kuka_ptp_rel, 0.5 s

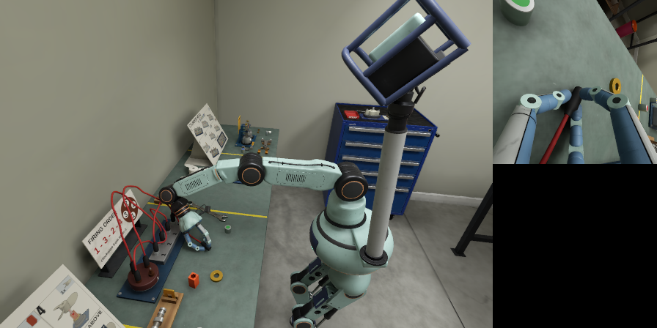R joints -3 71 40 24 101 -89, 520 130 18, -61 37 -70, 15 92 35, 16, tips 0 -15 145, 15 8 146, -13 10 146. Torso joints 286. Base. Camera 310 907 857, 6 -86 -50, -100 -8 2

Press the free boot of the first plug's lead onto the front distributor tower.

PTP_REL {A1 -2.83, A2 -10.38, A3 9.58, A4 -3.67, A5 -8.09, A6 -0.22}
GRIP(0.0)
SET_thumb({thumb_x 0.0, thumb_y 0.6, thumb_z -0.1})
SET_index({index_x 3.5, index_y 1.9, index_z 2.1})
SET_middle({middle_x -1.5, middle_y -0.4, middle_z 0.3})
